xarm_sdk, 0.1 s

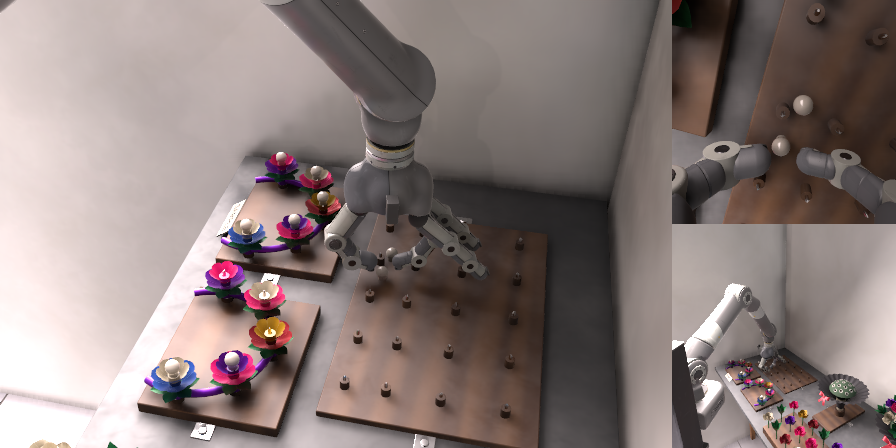R 640 -162 834, 0 0 -100, 86 -51 0, 20, tips 0 -23 158, 30 125 157, 0 20 160, -30 125 157. Base. Camera 125 -850 1565, 43 67 -61, 84 -54 0
arm.set_servo_cartesian([640.3, -162.3, 834.0, -179.9, 0.2, 59.3])
arm.set_gripper_position(111)
arm.move_thumb(0.0, -22.7, 158.1)
arm.move_index(30.3, 125.0, 156.7)
arm.move_middle(0.0, 20.5, 160.0)
arm.move_ring(-30.3, 125.0, 156.7)
base.move(0.0, 0.0, 0.0)

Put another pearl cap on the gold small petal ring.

arm.set_servo_cartesian([639.5, -161.8, 824.8, -180.0, 0.2, 59.3])
arm.set_gripper_position(113)
arm.move_thumb(0.0, -23.0, 158.2)
arm.move_index(30.3, 125.2, 157.1)
arm.move_middle(0.0, 20.6, 159.9)
arm.move_ring(-30.3, 125.2, 157.1)
